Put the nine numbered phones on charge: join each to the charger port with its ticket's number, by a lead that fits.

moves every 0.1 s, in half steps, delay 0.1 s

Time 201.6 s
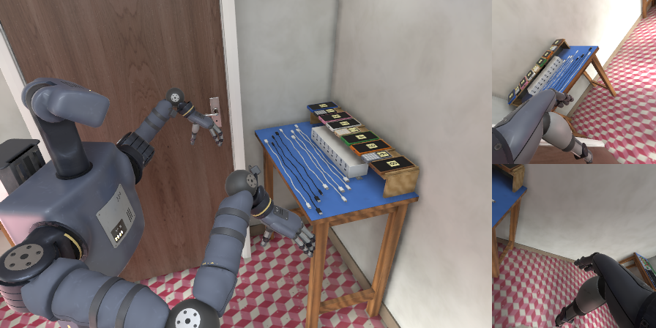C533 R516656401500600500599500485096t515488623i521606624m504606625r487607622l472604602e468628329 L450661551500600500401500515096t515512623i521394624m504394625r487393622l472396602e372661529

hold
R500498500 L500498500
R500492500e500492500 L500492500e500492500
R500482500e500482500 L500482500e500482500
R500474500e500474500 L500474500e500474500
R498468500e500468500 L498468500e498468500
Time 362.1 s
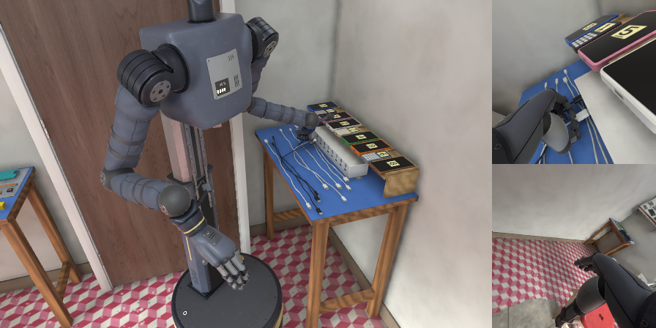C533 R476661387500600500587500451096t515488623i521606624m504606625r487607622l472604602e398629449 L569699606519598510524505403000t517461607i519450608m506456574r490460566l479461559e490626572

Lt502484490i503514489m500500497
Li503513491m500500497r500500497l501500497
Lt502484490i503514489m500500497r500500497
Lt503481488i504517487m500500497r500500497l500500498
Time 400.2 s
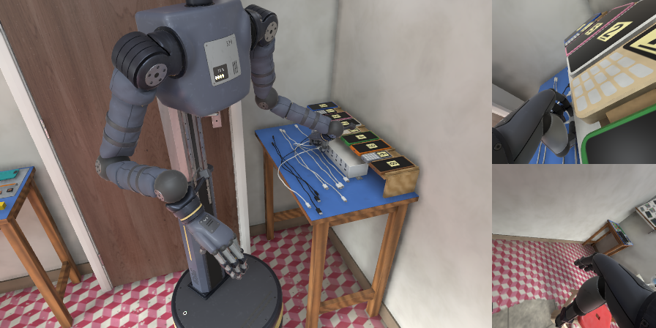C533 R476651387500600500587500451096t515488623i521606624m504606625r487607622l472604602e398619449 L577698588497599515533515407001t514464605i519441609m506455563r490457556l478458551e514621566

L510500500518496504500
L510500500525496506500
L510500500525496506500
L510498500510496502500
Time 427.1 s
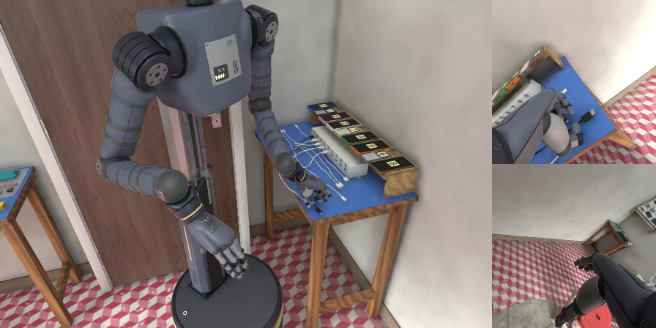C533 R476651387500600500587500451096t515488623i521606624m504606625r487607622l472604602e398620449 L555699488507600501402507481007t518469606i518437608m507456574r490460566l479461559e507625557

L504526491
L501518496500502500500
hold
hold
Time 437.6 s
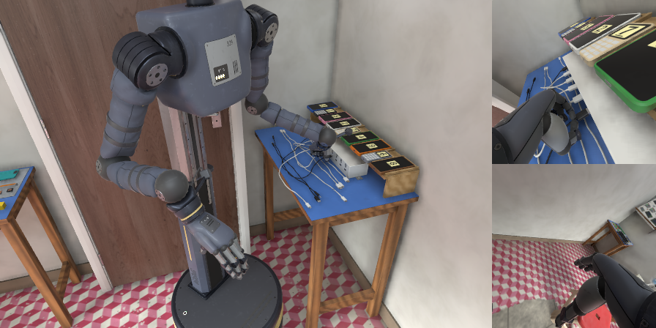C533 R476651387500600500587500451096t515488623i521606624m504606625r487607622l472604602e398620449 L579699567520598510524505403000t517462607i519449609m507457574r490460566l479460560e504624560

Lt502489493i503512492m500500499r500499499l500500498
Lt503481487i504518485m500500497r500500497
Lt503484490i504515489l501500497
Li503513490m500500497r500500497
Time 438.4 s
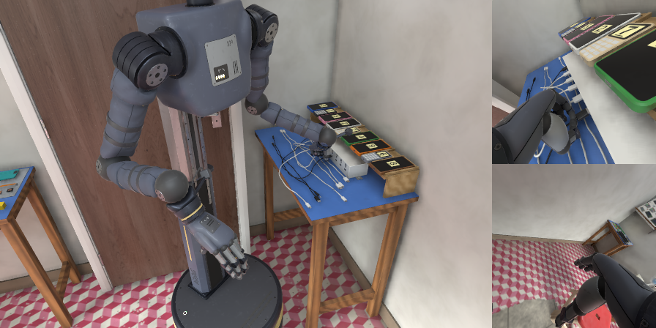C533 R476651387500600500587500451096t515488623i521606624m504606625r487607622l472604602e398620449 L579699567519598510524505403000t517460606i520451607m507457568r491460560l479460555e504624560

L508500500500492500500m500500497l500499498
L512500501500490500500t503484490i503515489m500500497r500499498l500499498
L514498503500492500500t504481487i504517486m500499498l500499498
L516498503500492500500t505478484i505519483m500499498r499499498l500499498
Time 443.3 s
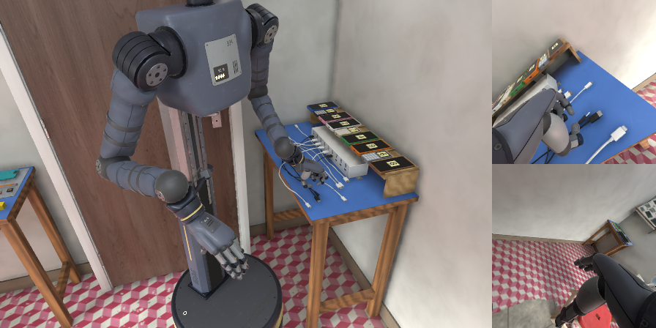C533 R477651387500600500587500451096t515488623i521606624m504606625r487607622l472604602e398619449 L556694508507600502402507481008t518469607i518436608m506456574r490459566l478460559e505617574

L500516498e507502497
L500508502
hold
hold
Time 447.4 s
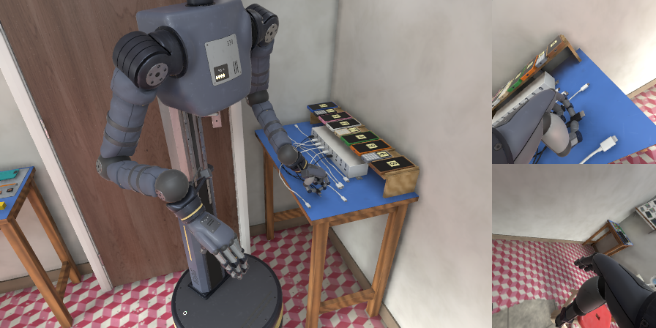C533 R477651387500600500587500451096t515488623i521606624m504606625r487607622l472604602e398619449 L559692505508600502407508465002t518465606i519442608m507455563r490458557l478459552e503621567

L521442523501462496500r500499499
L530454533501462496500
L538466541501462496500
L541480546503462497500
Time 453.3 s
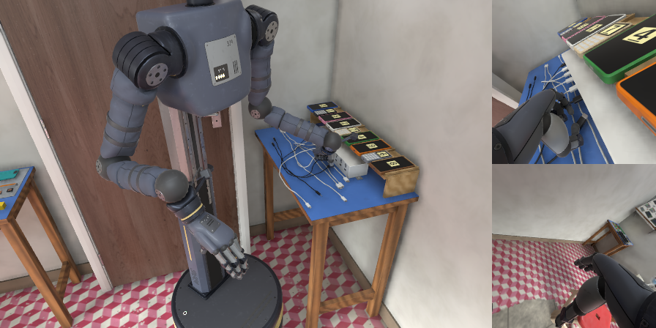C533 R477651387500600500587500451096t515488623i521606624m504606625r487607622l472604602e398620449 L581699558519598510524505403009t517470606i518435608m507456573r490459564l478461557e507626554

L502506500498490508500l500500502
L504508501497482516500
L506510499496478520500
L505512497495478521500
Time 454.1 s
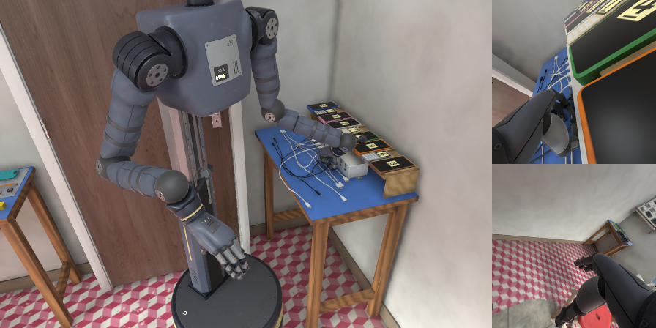C533 R477651387500600500587500451096t515488623i521606624m504606625r487607622l472604602e398620449 L581703557498600507542507409009t517470606i518436608m507457574r490460566l478461560e520627546

L502506480
L502504480
Li500501499
L499506496t500501500
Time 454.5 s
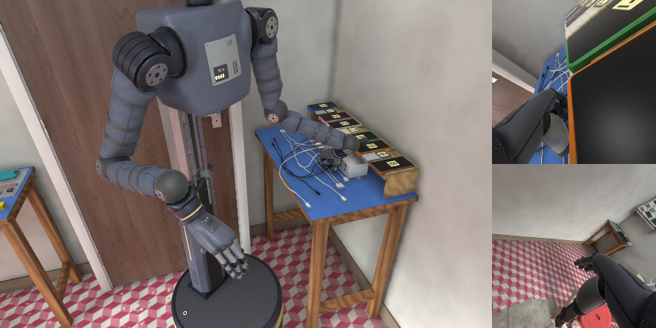C533 R476651387500600500587500451096t515488623i521606624m504606625r487607622l472604602e398620449 L582704553497600506544507410009t517469606i518435608m507457574r490460566l478461560e522627543

Li500502499
hold
hold
Lt500502501
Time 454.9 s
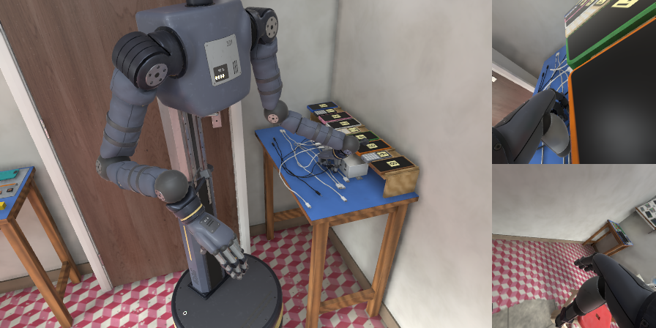C533 R476651387500600500587500451096t515488623i521606624m504606625r487607622l472604602e398620449 L582704553497600506544507410009t518470606i518436607m507457574r490460566l478461560e522627543

hold
L502502500500500498500t500502502i500501501
L504502501501498496500
L503502507501496496500
L502502511500496498500
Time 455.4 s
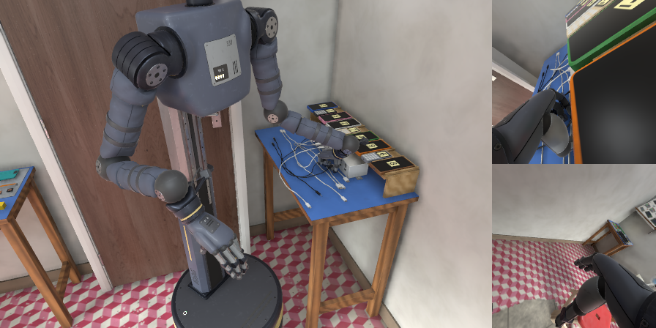C533 R476651387500600500587500451096t515488623i521606624m504606625r487607622l472604602e398620449 L582704554498600507545507411009t517470606i518436608m507457574r490460566l478461560e522627543

L499502514
L497504514
hold
L495506503t501500501
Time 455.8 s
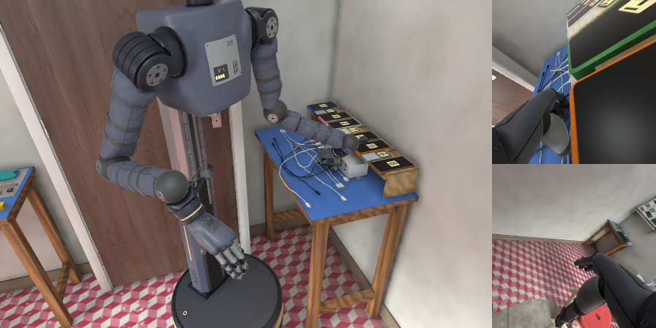C533 R476651387500600500587500451096t515488623i521606624m504606625r487607622l472604602e398620449 L582704555499600506546506412009t517471607i518437608m507457574r490460566l478461560e521627544

Li500499500
hold
hold
L500504502502498498500i499499500
L502502500503496495500t500500501
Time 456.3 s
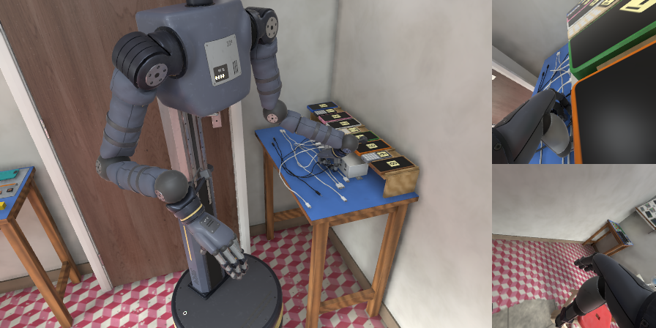C533 R476651387500600500587500451096t515488623i521606624m504606625r487607622l472604602e398620449 L582704555499600507547506412009t518471607i518436608m507457574r490460566l478461560e521627544

L503502503504496491500
L505502505504496491500
L503504505
L502506502502498498500
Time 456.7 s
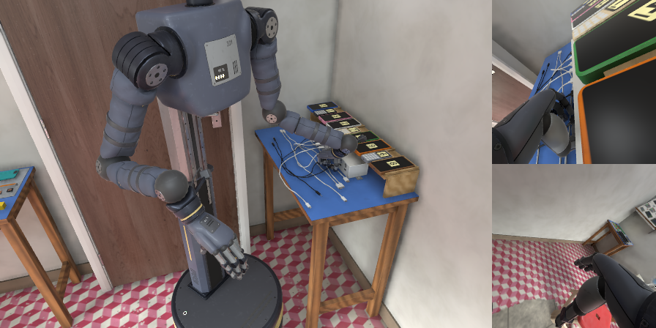C533 R476651387500600500587500451096t515488623i521606624m504606625r487607622l472604602e398620449 L582704556504600509549506413009t517470607i518436608m507457574r490460566l478461560e520627544

Lt501500500
hold
hold
Lt500495500i500505500
hold
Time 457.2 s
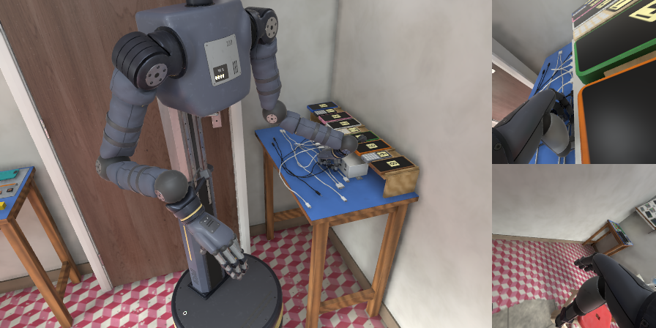C533 R476651387500600500587500451096t515488623i521606624m504606625r487607622l472604602e398620449 L582704556504599510550506414009t517470606i518436607m507457574r490460566l478461560e521627543

hold
Lt500501500i500501500
Lt501500499i501503499m500500499l500500499
Lt501496498i501506498m500500497r500500497l501500497
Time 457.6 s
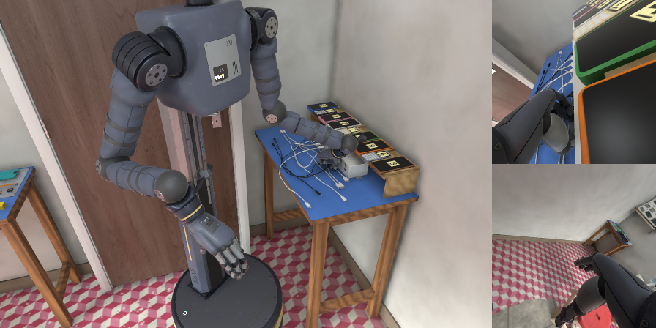C533 R476651387500600500587500451096t515488623i521606624m504606625r487607622l472604602e398620449 L582704556504599510550507414004t517467606i518438608m507457574r490460566l478461560e521627543

Lt501494497i501508497
Lt500494497m500500497r500500497l501499497
Lm500500497r500500497l501499497
L502504498i501507498m500500497
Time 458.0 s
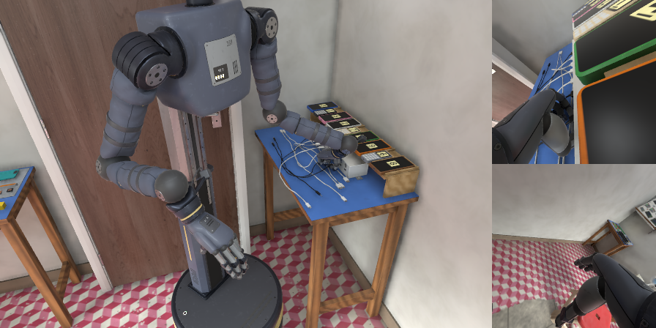C533 R476651387500600500587500451096t515488623i521606624m504606625r487607622l472604602e398620449 L582704556504599510550507414002t518466605i518440607m507457571r490460563l479461557e521627543

Lt501494498m500500497r500500497l500500498
Lm500500497r500500497l500500498
Lm500500497l500500498
L500498498t501489495i502511495m500500497r500499498l500499498
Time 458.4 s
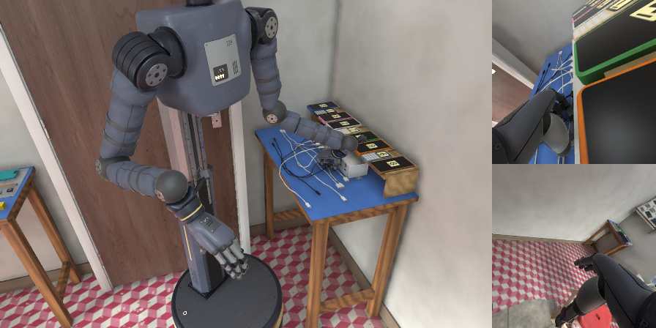C533 R476651387500600500587500451096t515488623i521606624m504606625r487607622l472604602e398620449 L582704556504599510550507414002t518465605i518440607m507457567r490460559l479460554e521627543

L495488497t502486493i503515493m500499498
L480484496502506498500t502485492i503515492m500499498
L461484493505514497500r499499499l500499499e450502522
L443486489509520496500m500499499e432500528
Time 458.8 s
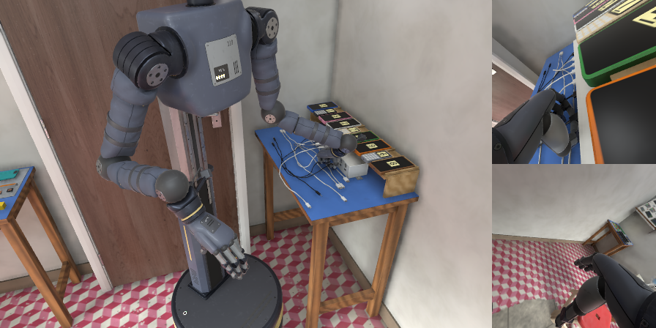C533 R477651387500600500587500451096t515488623i521606624m504606625r487607622l472604602e398620449 L581702556505599510549507413002t517465605i518441607m507456564r491459557l479459552e518627544

L433486489511524494500
L454488494511526494500r500499499
L505488507511526494500
L540492513509520496500
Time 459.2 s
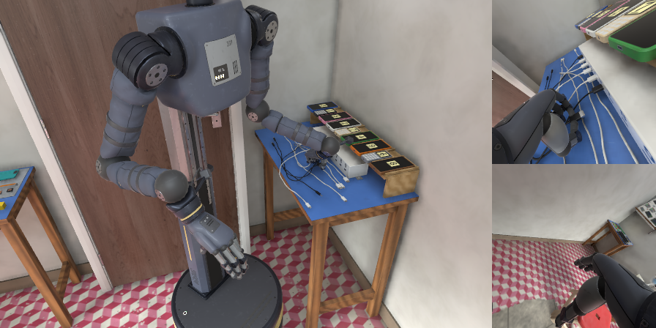C533 R476651387500600500587500451096t515488623i521606624m504606625r487607622l472604602e398620449 L569699554511598517532513406002t517465605i519441607m507455563r490458556l478458551e504627551

L548498515505514497500
L538500513502506498500
L527500508
L516500503
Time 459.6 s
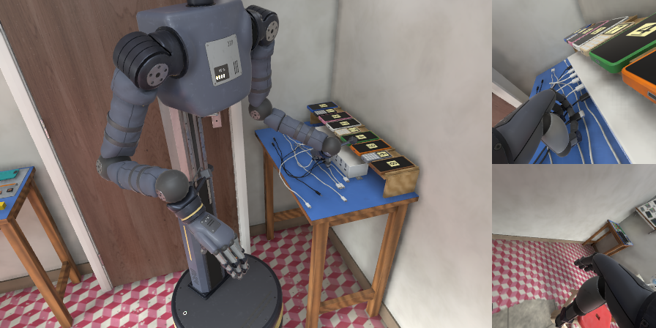C533 R477651387500600500587500451096t515488623i521606624m504606625r487607622l472604602e398620449 L579698557515597520524516404002t517465605i519441607m507455563r490458556l478458551e509627552

L508502502
hold
hold
hold
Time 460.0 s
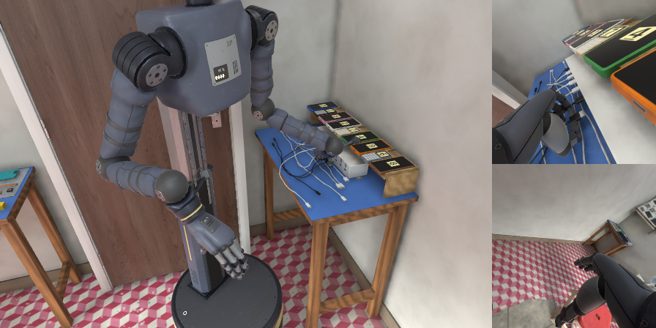C533 R477651387500600500587500451096t515488623i521606624m504606625r487607622l472604602e398620449 L580699557515597520524516404002t517465605i519441607m507455563r490458556l478458551e510627551

hold
L505500503492502507500
L511500505485502513500
L515498505485500511500
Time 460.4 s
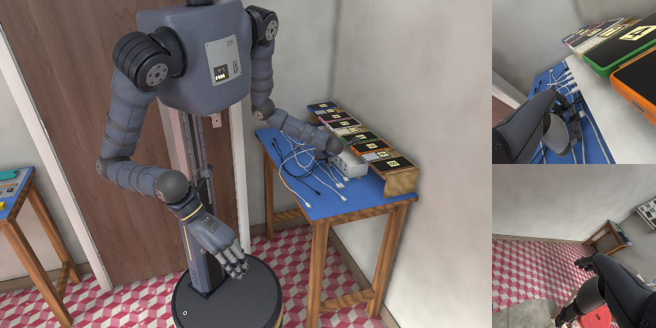C533 R476651387500600500587500451096t515488623i521606624m504606625r487607622l472604602e398620449 L580699558513598518523514404002t517465605i519441607m507455563r490458556l478458551e510626552

L514500503490500508500
L512500503495500505500
L510500502
L505500503500496500500
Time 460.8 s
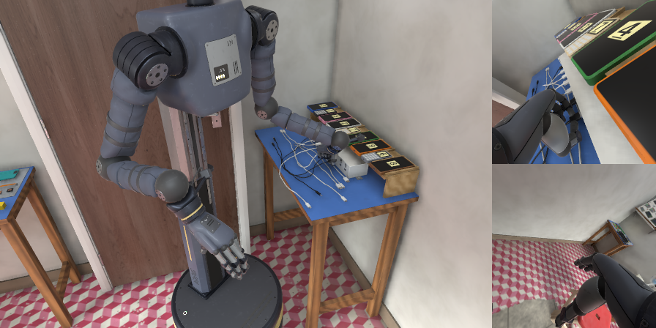C533 R477651387500600500587500451096t515488623i521606624m504606625r487607622l472604602e398620449 L583699558507599510522508403002t517465605i519441607m507455563r490458556l478458551e513626553

L505500503500494500500
L508500502500492500500
L508500502500490500500
L510500502500490500500
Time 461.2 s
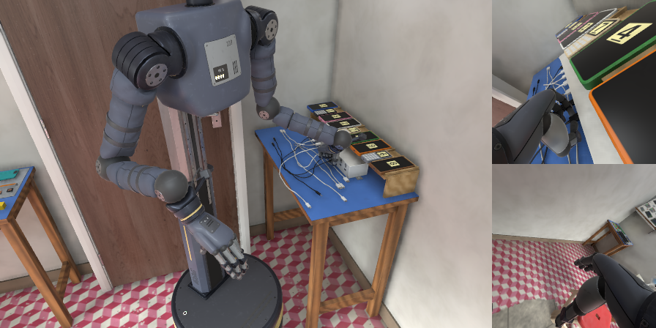C533 R476651387500600500587500451096t515488623i521606624m504606625r487607622l472604602e398620449 L584699558506599510526508404002t516465605i519441607m507455563r490458556l478458551e515626551

L510500502500492500500
L510500502
L508500502500498500500
hold
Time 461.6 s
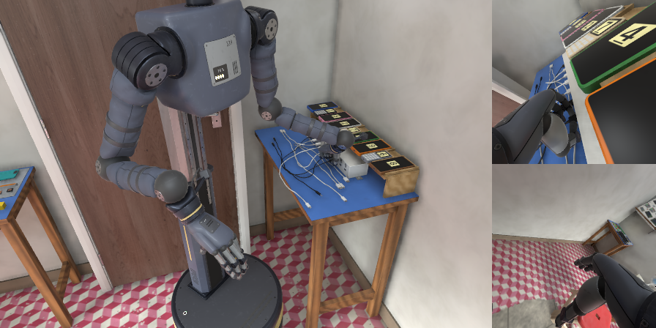C533 R476651387500600500587500451096t515488623i521606624m504606625r487607622l472604602e398620449 L584699558505599510532508405002t515465605i519441607m507455563r490458556l478458551e517626550

hold
L507500504494500499500
L509500504488498497500
L509500504487498495500
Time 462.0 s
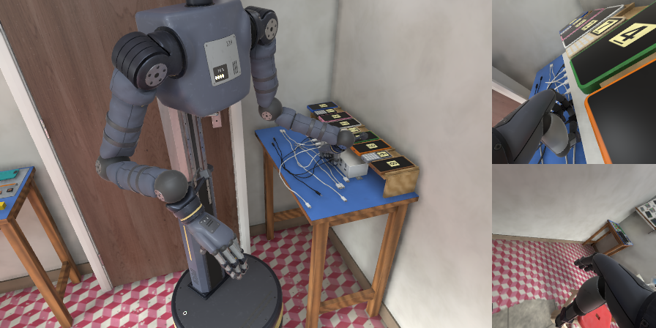C533 R476651387500600500587500451096t515488623i521606624m504606625r487607622l472604602e398620449 L584699558506600507532505406002t515465605i519442607m507455563r490458556l478458551e517626550

L507502504489498495500
L507502504502498500500
L510502502517498506500
L510502502525500506500t506485491
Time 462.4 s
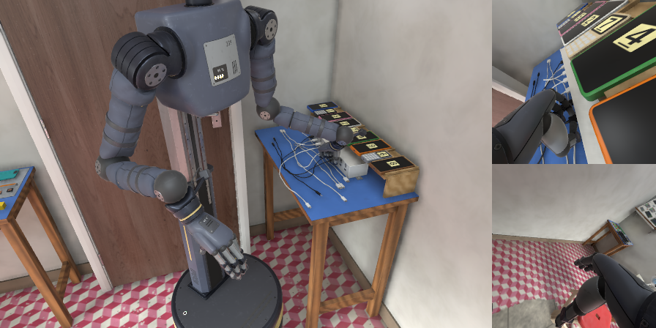C533 R476651387500600500587500451096t515488623i521606624m504606625r487607622l472604602e398620449 L585699558506600506534503406002t515465605i519442607m507455563r490458556l478458551e517626549

L510500502525500506500e532498485
L510500502510498502500e519496496
L511498505492498498500
L511498505487498495500
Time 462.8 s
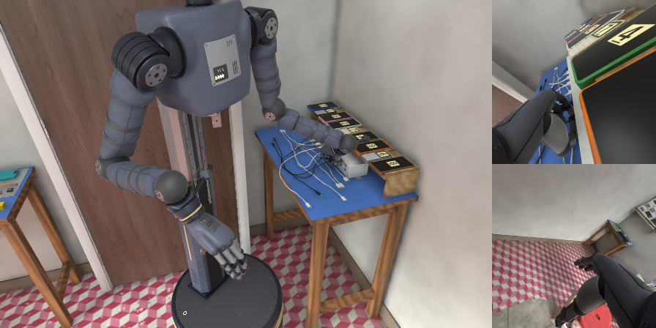C533 R476651387500600500587500451096t515488623i521606624m504606625r487607622l472604602e398619449 L585699558503599517535514407002t516464605i519441607m507455563r490458556l478458551e520626548

L511500505491498496500
hold
L511498505498500500500
hold
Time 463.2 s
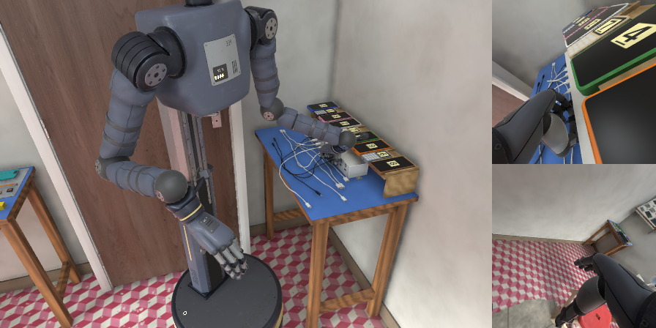C533 R476651387500600500587500451096t515488623i521606624m504606625r487607622l472604602e398619449 L585699558505599511536508407002t516465605i519441607m507455563r490458556l478458551e519626549

hold
L513498505t506483491i503516490
L517498506t506481490i504517489
hold
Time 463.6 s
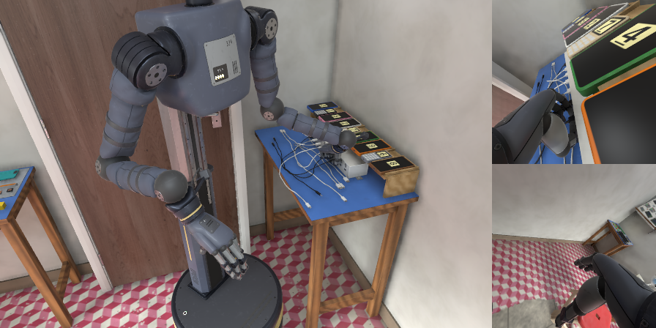C533 R476651387500600500587500451096t515488623i521606624m504606625r487607622l472604602e398619449 L585699558504599510536508407002t515464605i519441607m507455563r490458556l478458551e519626549

Lt507481489i504518489
hold
hold
L507500504t504490495i502510495
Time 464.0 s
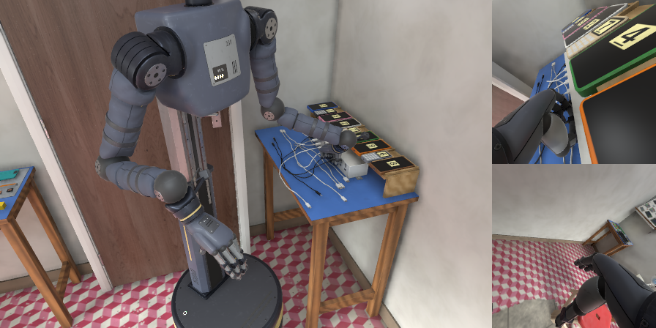C533 R476651387500600500587500451096t515488623i521606624m504606625r487607622l472604602e398619449 L585699558504599510536508407001t515464605i518441608m507455563r490458556l478458551e520626549

L502500502t499500500i500501500
L502500502t500501500i500499500
L498500502500502500500t500503501i500498500
L488500499501504496500t501504500i500497499
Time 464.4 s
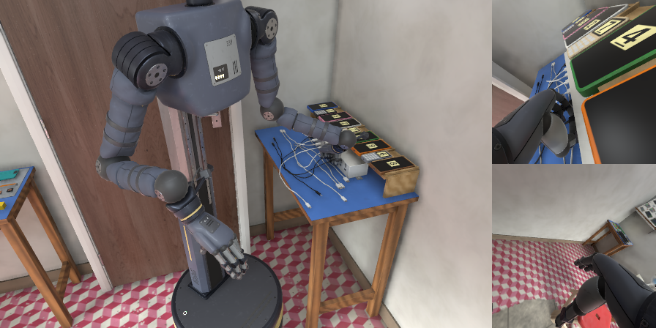C533 R476651387500600500587500451096t515488623i521606624m504606625r487607622l472604602e398619449 L585699558505599510536508407003t514465605i518440608m507455563r490458556l478458551e519626549

L476502497500508492500
L475504494501516486500t500502499i499497500
L480502496500522480500m500501502r500501502l500501501
L490500498502516484500t501500500i500499500m500501506r500501504l500502504
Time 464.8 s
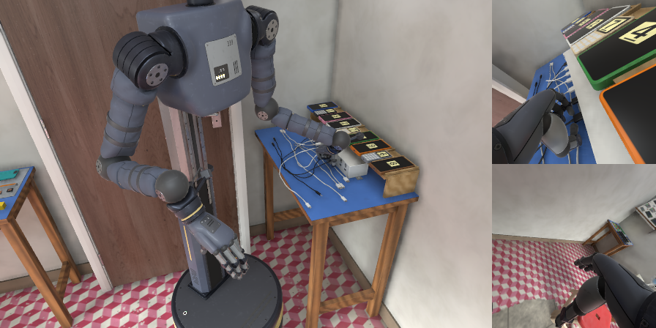C533 R477651387500600500587500451096t515488623i521606624m504606625r487607622l472604602e398619449 L582699558514598510528506404009t515469605i518437607m507455563r490458556l478458551e509626553

Lt502500501l500501503
L502500498500502500500m500500506r500501506l501501505
Lt501501501m500500505
Lm500500504r500501505l500500503
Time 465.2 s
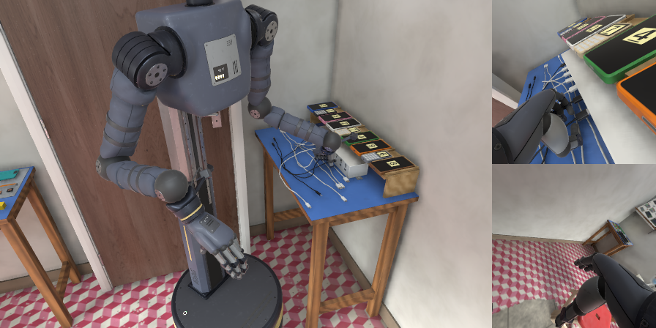C533 R477651387500600500587500451096t515488623i521606624m504606625r487607622l472604602e398619449 L581699558519598510523505403009t517470606i518436607m507456570r490459562l478460556e507626554

L498500500t500496500i500504500m500500503l500501503
Li500505500
L500500500t501496500
Lt501498500i501505500
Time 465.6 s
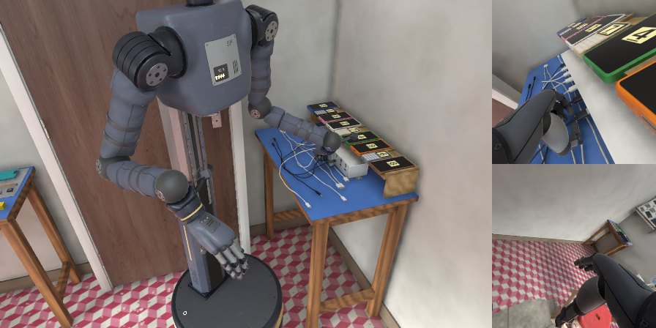C533 R476651387500600500587500451096t515488623i521606624m504606625r487607622l472604602e398619449 L581699557519598510523505403005t517467606i518439608m507456574r490460566l478461559e507626554

Lt500498500i500505500
Lt500498500i501505500
Lt500498500i501505500
Lt500497500i501505500
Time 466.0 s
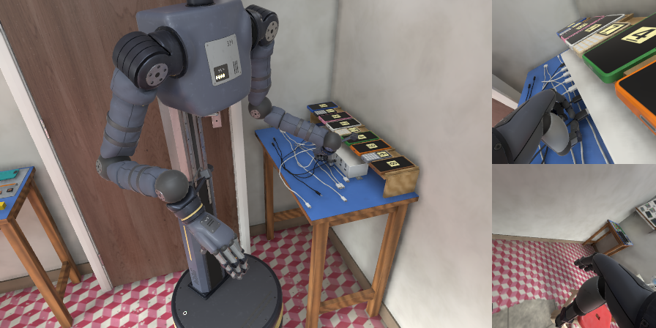C533 R477651387500600500587500451096t515488623i521606624m504606625r487607622l472604602e398619449 L581699558519598510523505403000t518464606i519445608m507456574r490460566l478461559e507626554

Lt500497500i500505499
Lt500497500i501505499
Lt500496500i501505498
Lt500495500
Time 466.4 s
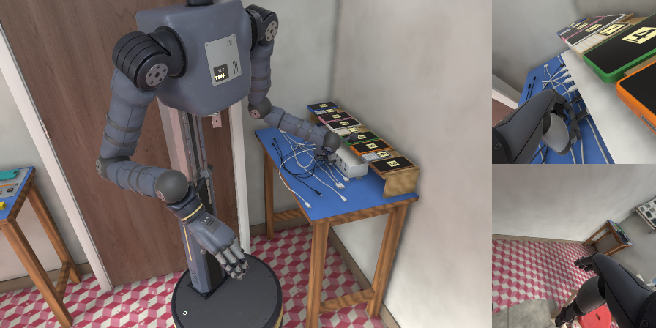C533 R476651387500600500587500451096t515488623i521606624m504606625r487607622l472604602e398619449 L581699558519598510523505403000t518463607i519448609m507456574r490460566l478461559e507626554

Lt501494496i501506495
Lt502484490i503515488m500500497r500500498l501499498
Lt502483488i503517486r500500497
L502500500t502485490i503515488m500500497r500500497l501499497
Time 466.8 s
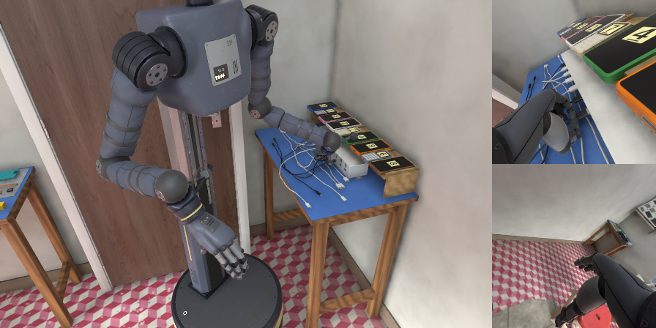C533 R476651387500600500587500451096t515488623i521606624m504606625r487607622l472604602e398619449 L581699558519598510523505403000t518460606i520449608m507456573r490460565l479461558e507626554

Li503515489m500500497r500500497
Lm500500497r500500497l500500498
L502500500m500500497r500500497l500500498
L506500501500496500500m500500497r500500497l500500498
